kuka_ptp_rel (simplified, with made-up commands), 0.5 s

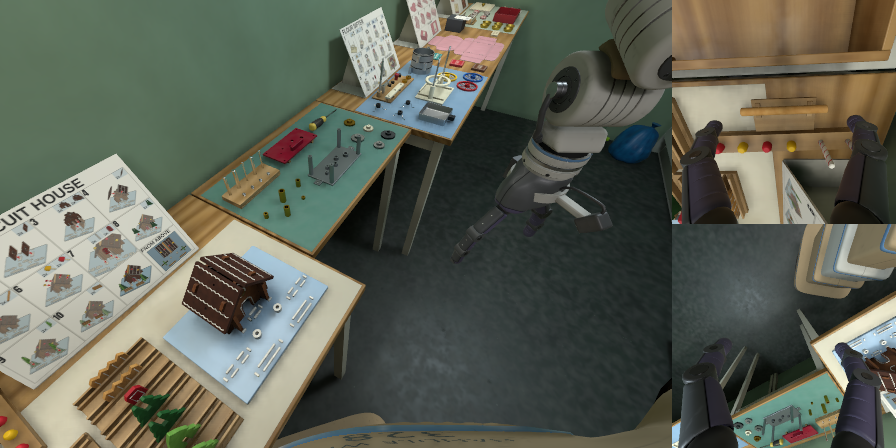R joints 134 53 -122 132 -77 22 68, 294 -330 312, 0 0 -100, -11 99 0, 123, tips 0 -70 146, 0 70 147. L joints 69 66 -105 52 -57 13 -54, 309 623 58, -1 -1 -100, 72 69 -1, 126, tips 0 81 142, 0 -81 143. Torso joints 660. Base. Camera 90 -19 674, 63 -17 -76, -26 -97 0

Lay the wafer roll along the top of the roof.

R: PTP_REL {A1 -0.02, A2 -0.03, A3 0.00, A4 -0.05, A5 0.00, A6 0.00, A7 -0.02}
R: GRIP(122.9)
L: PTP_REL {A1 0.08, A2 -0.31, A3 -0.01, A4 -0.26, A5 -0.12, A6 0.02, A7 0.05}
